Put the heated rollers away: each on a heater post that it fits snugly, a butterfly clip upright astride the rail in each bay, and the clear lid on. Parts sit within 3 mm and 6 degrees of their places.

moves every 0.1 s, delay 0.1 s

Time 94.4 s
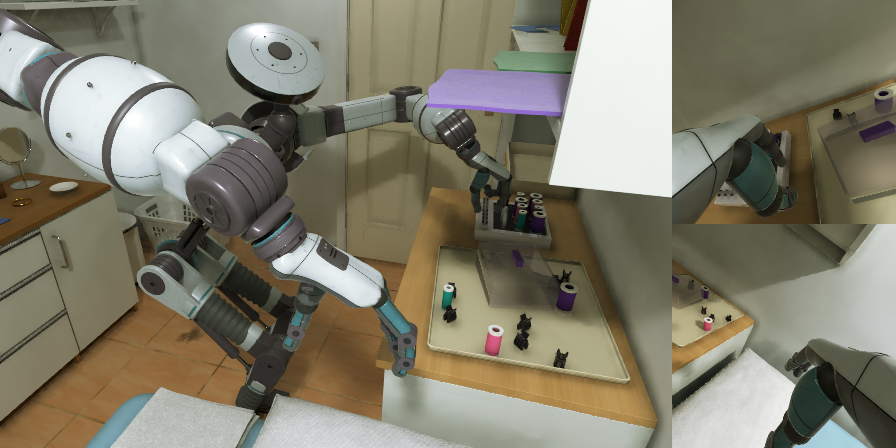C527 R507602367500600500598500480119t521486652i530630654m506630655e387521426 L611637545500600500400500491020t521471653i523414655m509446592e569588657

L470501448500507500500e518499458
L469500447500507500500e517498457
L469501447500508500500e515496455
L469499447500508500500e514497453
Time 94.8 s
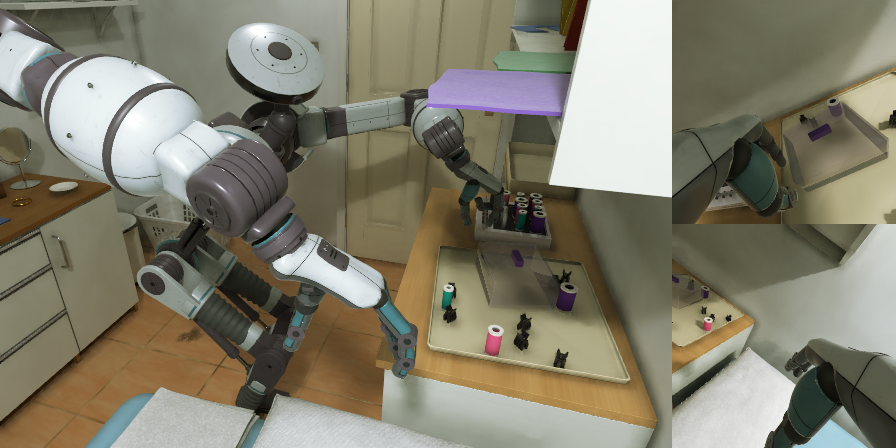C527 R507602367500600500598500480119t521486652i530630654m506630655e387521426 L598637523500600501400500501020t521471653i523414655m509446592e576587639

L470500448499507500500e511496451
L469502448499507500500e510500452
L470500447499507500500e507496449
L469505448500507500500e506501447
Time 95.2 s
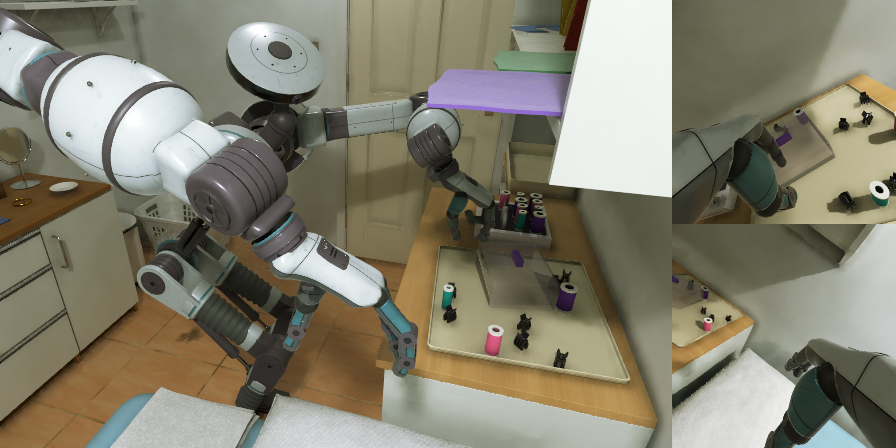C527 R507602367500600500598500480119t521486652i530630654m506630655e387521426 L587637505500600500401500510020t521471653i523414655m509446592e579586624

L470508448499507500500e504503450
L472515451499507500500e502508452
L478521462499507500500
L485526475500505500500
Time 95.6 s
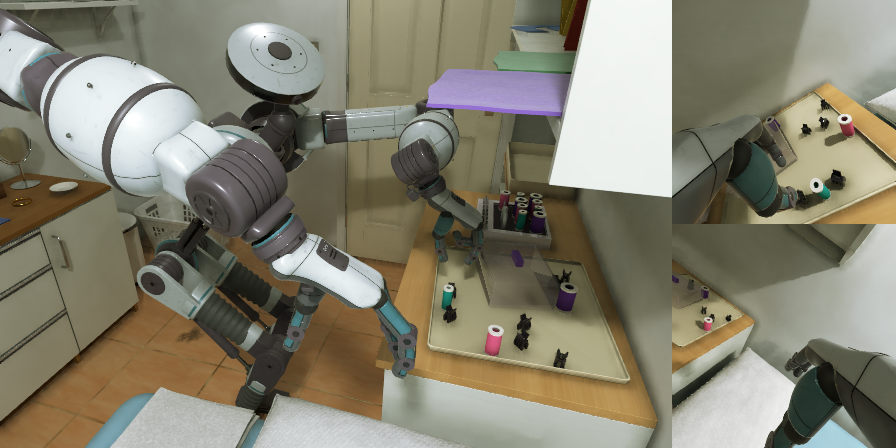C527 R507602367500600500598500480119t521486652i530630654m506630655e387521426 L576641484500600500402500520020t521471653i523414655m509446592e581587603

L493526489
L498521496499501500500
L501512501
hold
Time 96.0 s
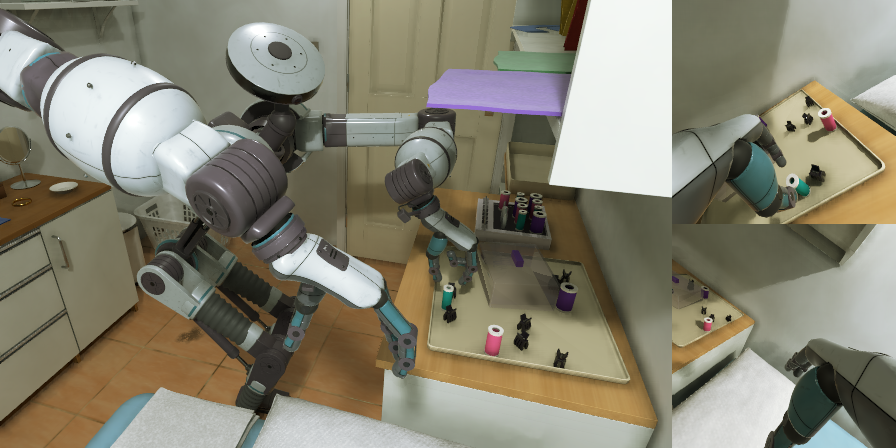C527 R507602367500600500598500480119t521486652i530630654m506630655e387521426 L573651480500600500403500523020t521471653i523414655m509446592e581593596

hold
hold
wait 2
L499507499e500500498
L498514498t500498500i500502500
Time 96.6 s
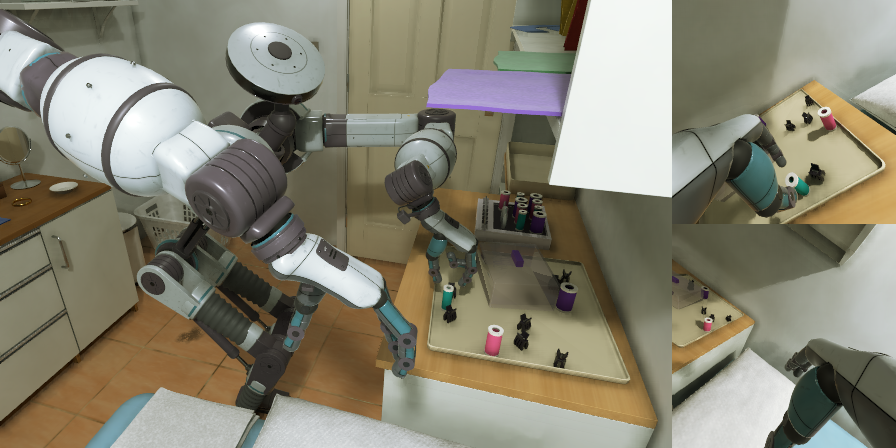C527 R507602367500600500598500480119t521486652i530630654m506630655e387521425 L573651480500600500403500523020t521471653i523414655m509446592e581594596

L499516498t500495500i501505500
L500512499t500495500
L500507500t500495500i501505500
Lt500496500i500505500
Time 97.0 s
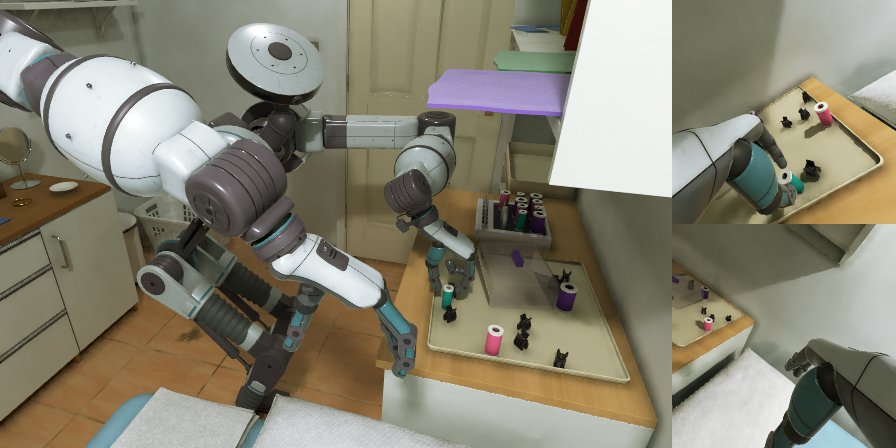C527 R507602367500600500598500480119t521486652i530630654m506630655e387521426 L573656479500600500403500523014t522467653i523418655m509446592e581596596

Lt500496500i500505500
Lt499496500i500505500
Lt500498499i500503499
Lt501493498i501507498m500500498
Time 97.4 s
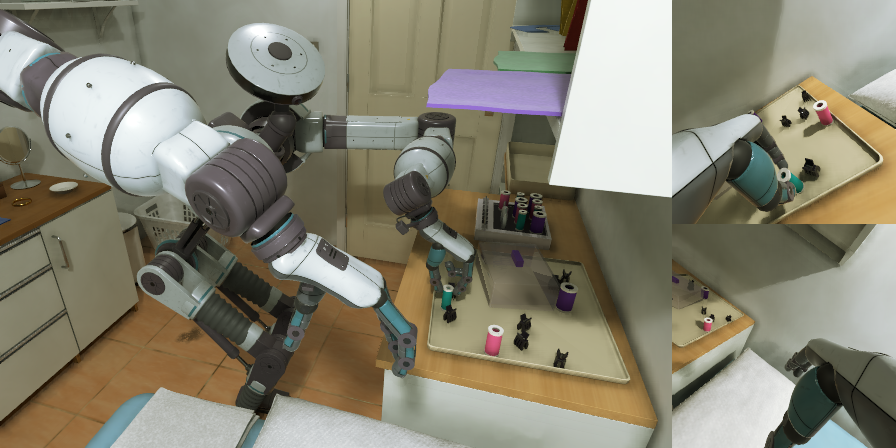C527 R507602367500600500598500480119t521486652i530630654m506630655e387521426 L572657479500600500403500523009t521463654i523422655m509446592e581597596

Lt502487496i502512496m500501496
Lt502486496i502513496
Li502513496m500500496
L500494501m500500496
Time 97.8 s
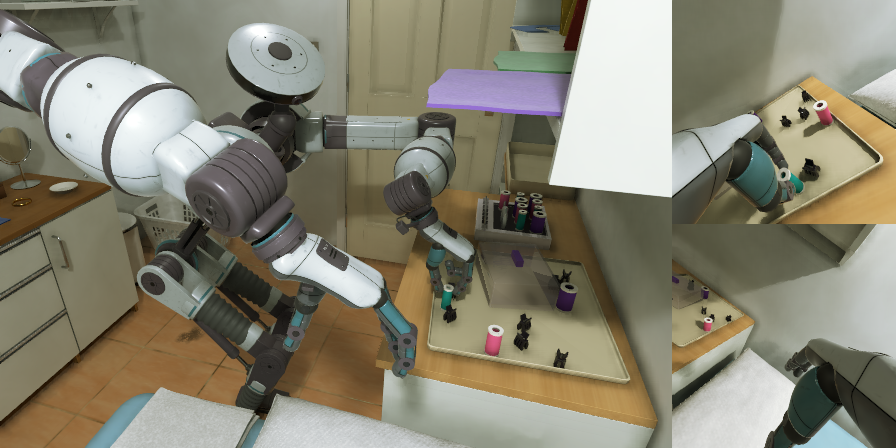C527 R507602367500600500598500480119t521486652i530630654m506630655e387521426 L572657479500600500403500523006t522462653i524423655m509447589e581597596

L501482501500499500500m500500496
L504467506500497500500m500500496e499480503
L508457514500494500500e499473510
L515456526500492500500m500500496e499474522
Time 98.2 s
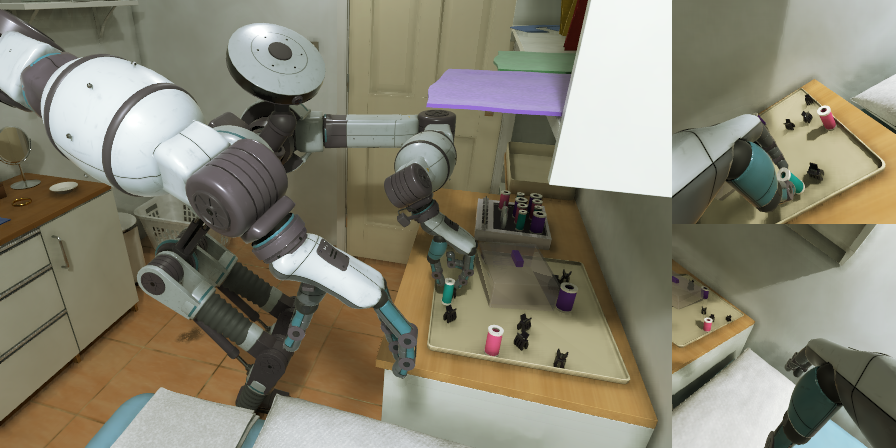C527 R507602367500600500598500480119t521486652i530630654m506630655e387521426 L574648481500600500402501520006t522462653i524423655m509447583e581590598

L522464537501491500500e499481532
L528473545501490500500e498486540
L530483549500490501500m500498498e497493545
L531489551500490500500e496498548
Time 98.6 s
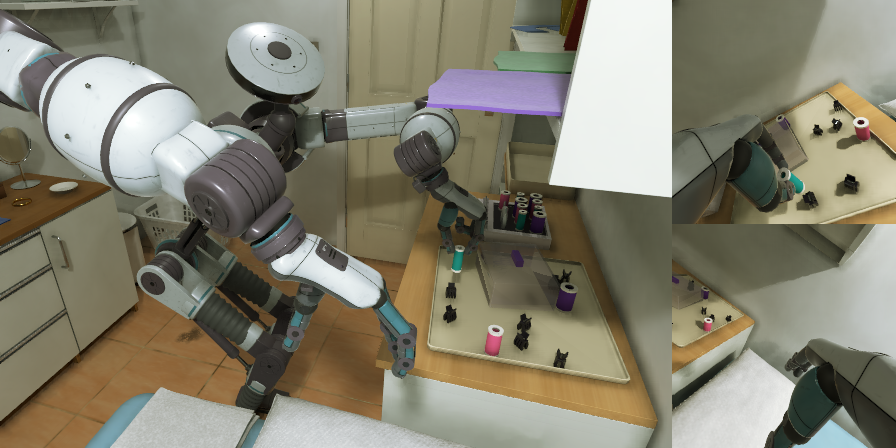C527 R507602367500600500598500480119t521486652i530630654m506630655e387521425 L581636493501600500400501509006t522462653i524423655m509447580e580585608

L531495552501491500500e494500547
L532496551501491500500e492500544
L532499551501490500500e491501544
L532501551501490500500e490503543
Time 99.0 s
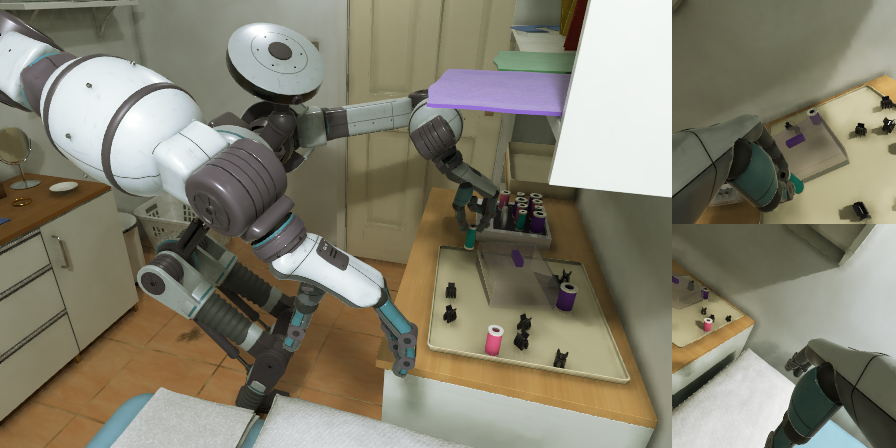C527 R507602367500600500598500480119t521486652i530630654m506630655e387521426 L594632514500600500400500496007t522462653i524423655m509445579e578584628

L532500551500490500500e488503541
L531499551500491500500e486501541
L531500552500491500500e485501539
L531501552501490499500e485502537
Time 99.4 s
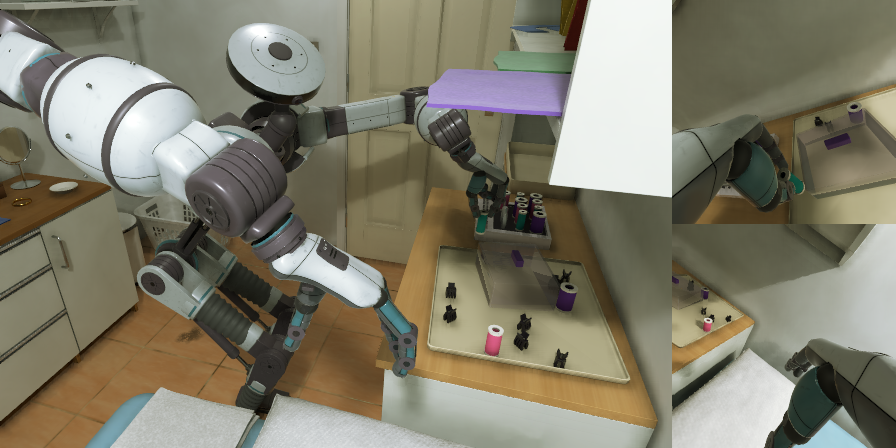C527 R507602367500600500598500480119t521486652i530630654m506630655e387521425 L608632537500600499402500481007t522462653i524423655m509445579e572586649

L532500552501490499500e485503533
L531500551501490499500e485503531
L532500552500490500500e484504531
L531499552500491500500e484502528
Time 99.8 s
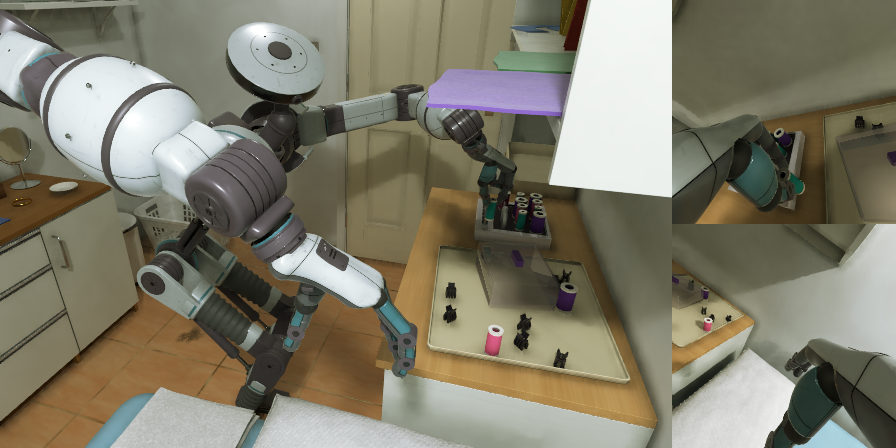C527 R507602367500600500598500480119t521486652i530630654m506630655e387521425 L621633558500600500405501468007t522462653i524423655m509445579e566587663

L531499552500491500500e484500526
L531500551501491499500
L532500551500490499500
L530501548500491499500e489503516
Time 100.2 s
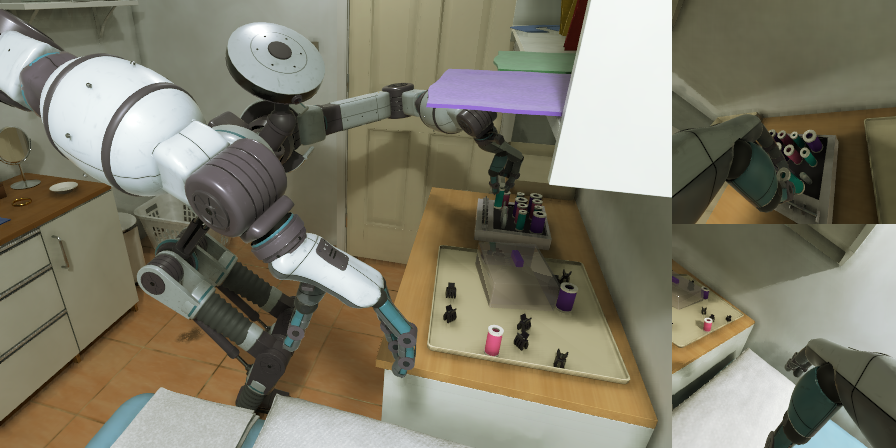C527 R507602367500600500598500480119t521486652i530630654m506630655e387521425 L634632579500600500410500456007t522462653i524423655m509445579e560589672

L528502545500491499500e490502514
L522502536501493499500e492501511
L514503524e494501508
L507506512501498500500
